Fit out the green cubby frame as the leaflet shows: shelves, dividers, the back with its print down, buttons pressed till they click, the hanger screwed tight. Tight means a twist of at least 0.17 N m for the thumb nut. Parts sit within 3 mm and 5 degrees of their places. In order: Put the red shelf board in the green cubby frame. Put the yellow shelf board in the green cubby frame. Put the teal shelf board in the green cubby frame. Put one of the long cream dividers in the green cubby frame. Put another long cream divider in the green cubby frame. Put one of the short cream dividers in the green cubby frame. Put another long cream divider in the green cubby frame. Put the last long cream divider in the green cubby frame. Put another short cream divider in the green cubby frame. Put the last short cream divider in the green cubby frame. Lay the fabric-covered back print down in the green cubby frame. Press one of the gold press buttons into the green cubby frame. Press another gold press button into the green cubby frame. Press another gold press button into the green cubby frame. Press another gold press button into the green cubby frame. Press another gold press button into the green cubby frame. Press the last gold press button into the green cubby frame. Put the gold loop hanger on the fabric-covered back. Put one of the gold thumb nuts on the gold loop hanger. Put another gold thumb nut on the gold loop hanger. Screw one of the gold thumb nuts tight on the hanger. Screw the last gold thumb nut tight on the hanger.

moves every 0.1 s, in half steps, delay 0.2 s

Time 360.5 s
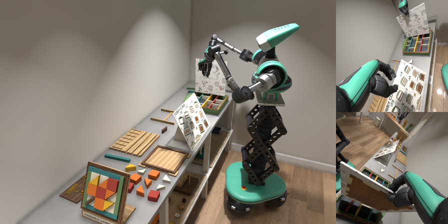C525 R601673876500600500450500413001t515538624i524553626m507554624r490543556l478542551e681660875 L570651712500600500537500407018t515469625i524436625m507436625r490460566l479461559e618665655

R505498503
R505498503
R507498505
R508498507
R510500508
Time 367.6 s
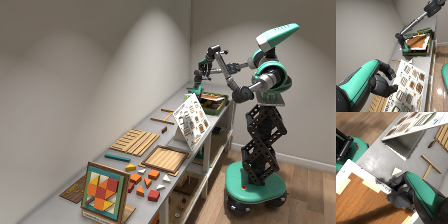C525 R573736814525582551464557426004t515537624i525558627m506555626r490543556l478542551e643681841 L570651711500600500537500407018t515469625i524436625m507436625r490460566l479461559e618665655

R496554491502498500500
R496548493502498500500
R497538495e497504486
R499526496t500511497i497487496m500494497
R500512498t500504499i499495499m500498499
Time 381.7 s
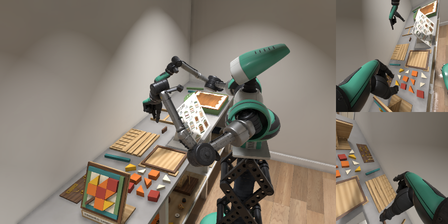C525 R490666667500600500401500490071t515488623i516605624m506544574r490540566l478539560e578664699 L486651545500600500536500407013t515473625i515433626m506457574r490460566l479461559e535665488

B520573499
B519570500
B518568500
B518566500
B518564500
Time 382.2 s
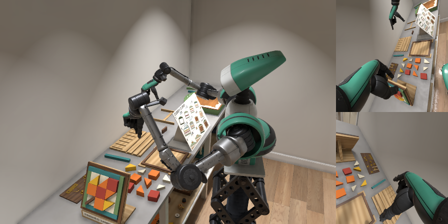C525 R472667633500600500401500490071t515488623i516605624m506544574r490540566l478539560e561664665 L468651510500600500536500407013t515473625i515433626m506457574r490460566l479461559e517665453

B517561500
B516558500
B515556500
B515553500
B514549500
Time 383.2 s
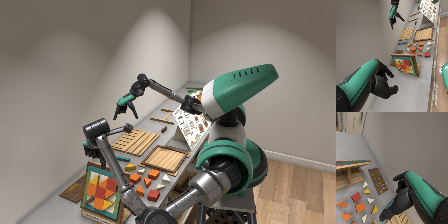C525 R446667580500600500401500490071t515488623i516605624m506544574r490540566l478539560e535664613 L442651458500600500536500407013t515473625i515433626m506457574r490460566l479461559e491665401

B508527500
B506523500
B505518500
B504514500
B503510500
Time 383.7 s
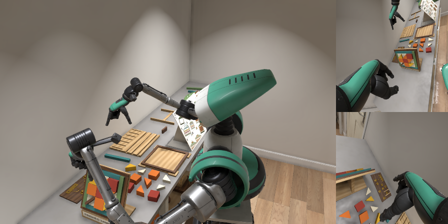C525 R439666566500600500401500490071t515488623i516605624m506544574r490540566l478539560e528664598 L435651443500600500536500407013t515473625i515433626m506457574r490460566l479461559e484665387

B501506500
hold
hold
hold
hold
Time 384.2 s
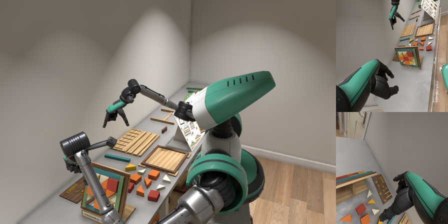C525 R437666562500600500401500490071t515488623i516605624m506544574r490540566l478539560e525664594 L433651439500600500536500407013t515473625i515433626m506457574r490460566l479461559e482665383

hold
hold
hold
R500506500e498510498 L500506500e498508500
R500518502e493528495 L500518502e498520500
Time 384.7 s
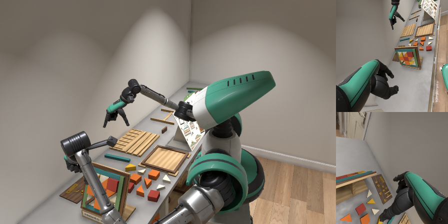C525 R437666562500600500401500490071t515488623i516605624m506544574r490540566l478539560e525664594 L433651439500600500536500407013t515473625i515433626m506457574r490460566l479461559e482665383

R500536500e491548496 L498534500e495538503
R498546500e491558496 L498546500e494548501
R498558500e493564497 L498558500e496556499
R498554500e494560499 L500554500e497554496
R500548500500500498500e492554500 L500548500500500498500e494550499
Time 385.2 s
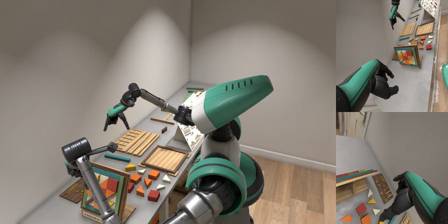C525 R437673562500600500401500490071t515488623i516605624m506544574r490540566l478539560e524672594 L433657439500600500536500407013t515473625i515433626m506457574r490460566l479461559e481672383

R500542500e490552500 L500542500e492546500
R500540500e490552500 L500542500e492546500
R500542500e492552502 L500542500e492548500
R500542500e492552502 L500542500e492548500
R500544500e492552502 L500544500e491548498
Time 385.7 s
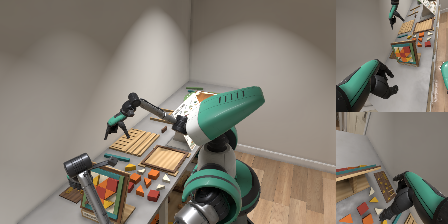C525 R437686562501600500401501490071t515488623i516605624m506544574r490540566l478539560e522687594 L433670440501600500536499407013t515473625i515433626m506457574r490460566l479461559e480685382

R502544500e492554502 L502544500e491548498
R502542500e490552502 L502540500e491548498
R500538500e490552502 L502538500e489546498
R502536500e488550502 L502536500e487544499
R502526500500500502500e484548501 L502528500e484540501
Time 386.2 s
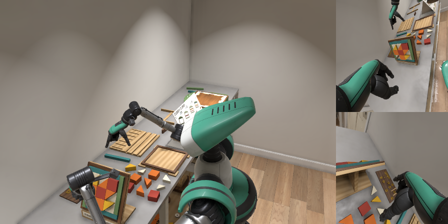C525 R437697563501600500401501490071t515488623i516605624m506544574r490540566l478539560e520700594 L433682440501600500536499407013t515473625i515433626m506457574r490460566l479461559e478697382

R502512500e485534499 L502514500500500502500e488524501
L502502500
L504496499
R504500499 L504500499
hold
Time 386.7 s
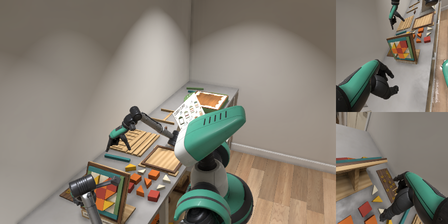C525 R437703562500600500401500490071t515488623i516605624m506544574r490540566l478539560e517710594 L433687440500600500536500407013t515473625i515433626m506457574r490460566l479461559e475705382

hold
hold
hold
R497506505500506500500t500507502i499497501
R490514512500512500500t500513501i499492501
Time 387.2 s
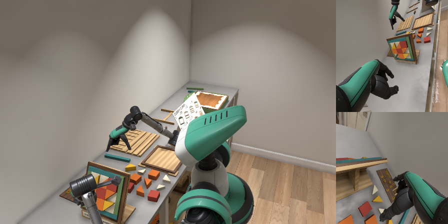C525 R437703562500600500401500490071t515488623i516605624m506544574r490540566l478539560e517710594 L433687439500600500536500407013t515473625i515433626m506457574r490460566l479461559e475705382

R482526522500522500500t501515501i500488501
R474536532500530500500t500511500i500488500
R469542537500536500500t500511500i500489500
R467546540500538500500t500512500i500488500
R467546540500538500500t500512500i500488500
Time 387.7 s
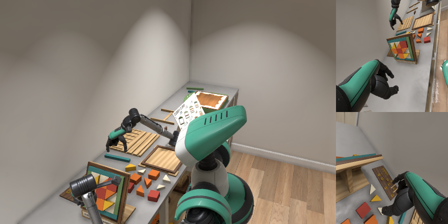C525 R434707566500600500400500504049t515503625i515591625m506544574r490540566l478539560e518711594 L433687439500600500536500407013t515473625i515433626m506457574r490460566l479461559e475705382

R467546540502540500500t500510500i500489500
R467546540502540500500t500509500i500488500
R467546540502540500500t500509500i500494500
R467546540500538502500t500503500i500494500
R467544540500538502500t500504500i500496500
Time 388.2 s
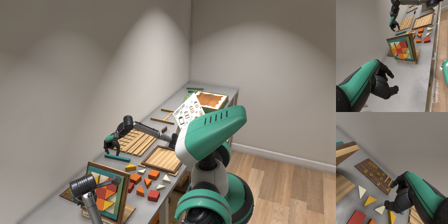C525 R425719577501600500407501537023t515520625i515573626m506544574r490540566l478539560e517714592 L433687439500600500536500407013t515473625i515433626m506457574r490460566l479461559e475705382

R467544540500540500500t500503499i500495499
R465544540502540500500t501509498i501491498m500500498r500500498l501500498
R465546540502540500500t500501500i500499500m500500501r500500501l501500500
R465544540502538502500i499502501r500500501
R467544540500540502500r500500501
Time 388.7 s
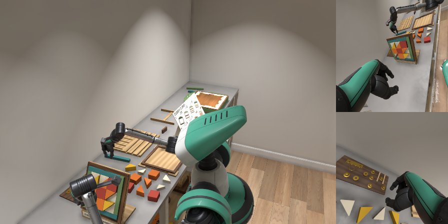C525 R417730587501600499425501566011t515528624i516565625m506543573r490540565l478539559e512716588 L433687439500600500536500407013t515473625i515433626m506457574r490460566l479461559e475705382

R469544539500538502500
R474536532502534500500
R479526525502528500500
R483522518502526502500
R485524517500524502500
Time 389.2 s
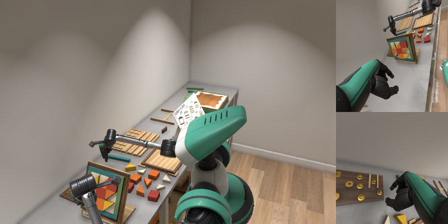C525 R409741597501600499451501587013t515527624i515567626m506543575r490540566l479539560e504716581 L433687439500600500536500407013t515473625i515433626m506457574r490460566l479461559e475705382

R486536519500518500500
R486548519500512500500
R490550512
R495536505
R500518500
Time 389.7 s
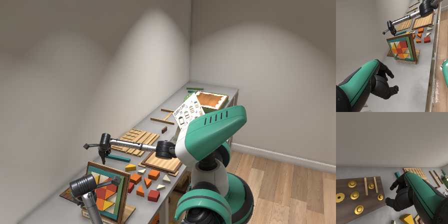C525 R405750602501600499467501594013t515527624i515567626m506543575r490540566l479539560e498714574 L433687439500600500536500407013t515473625i515433626m506457574r490460566l479461559e475705382

hold
hold
hold
R502508502
R504518501
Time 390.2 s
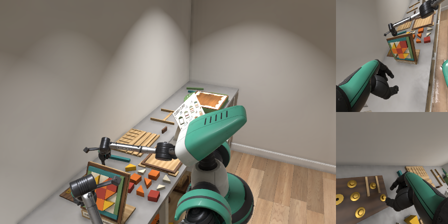C525 R404755602500600500467500595013t515527624i515567626m506543575r490540566l479539560e498716573 L433687439500600500536500407013t515473625i515433626m506457574r490460566l479461559e475705382

R508532500
R508542500500500502500
R506544501
R504536501e507508503
R502526500
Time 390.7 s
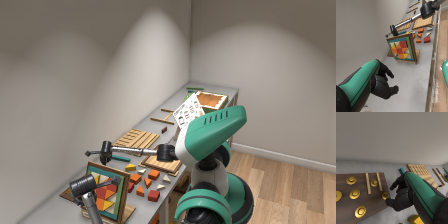C525 R406762602500600500467500595013t515527624i515567626m506543575r490540566l479539560e500718574 L433687439500600500536500407013t515473625i515433626m506457574r490460566l479461559e475705382

R500516500
R500508498
hold
Rt500504500i500496500
Rt500506500i501493500
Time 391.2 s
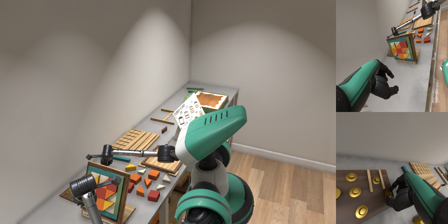C525 R406767602499600500467500595013t515527624i515567626m506543575r490540566l479539560e500720574 L433687439500600500536500407013t515473625i515433626m506457574r490460566l479461559e475705382

Rt500506500
Rt500505500i501492499
Rt500505500i501492500
Rt500501500
Rt500502499i500496499
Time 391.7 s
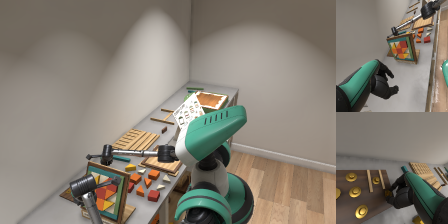C525 R406767602499600500467500595004t515533625i516560626m506543575r490540566l479539560e500720574 L433687439500600500536500407013t515473625i515433626m506457574r490460566l479461559e475705382

Rt501507498i501493497m500500499r500500499l500500499
Rt501512497i502490496m500500497r500500497l500500497
Rt501514496i502487496
R500504500i502488496m500500497r500500497l501500497
Rm500500497r500500497
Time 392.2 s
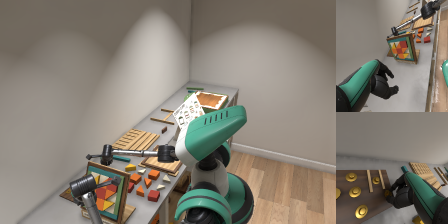C525 R406767602499600500467500595002t515534625i516558626m506544573r490540564l479539558e500720574 L433687439500600500536500407013t515473625i515433626m506457574r490460566l479461559e475705382

Rt502512496m500500497r500500497l501501498
Rm500500497r500500497l500500498
hold
Rm500500497r500501497l500500498
R500500500
R500492500m500500497l500501498
